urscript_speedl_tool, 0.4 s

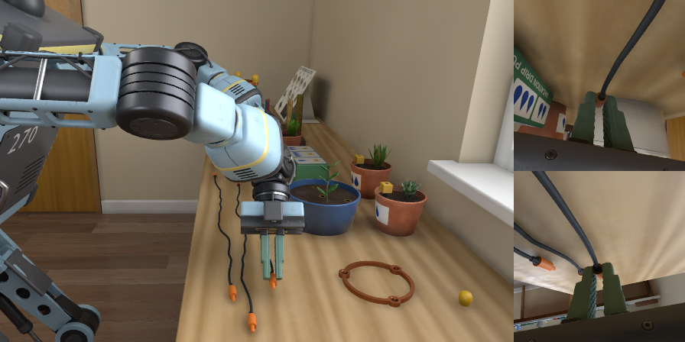R 39 377 590, 2 71 -70, 100 -1 3, 9. L 24 376 1176, -2 71 71, -100 0 -3, 11. Base. Camera 418, 1 32 95, 100 -3 0

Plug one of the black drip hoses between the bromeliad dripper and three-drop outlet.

speedl(in_tool([-0.118, -0.021, -0.150, 0.00, 0.05, 0.02]), a=5) # right
rq_move(254) # right
speedl(in_tool([-0.115, 0.057, -0.146, 0.00, 0.04, 0.02]), a=5) # left
rq_move(255) # left
set_base([0.000, 0.000, 0.000])
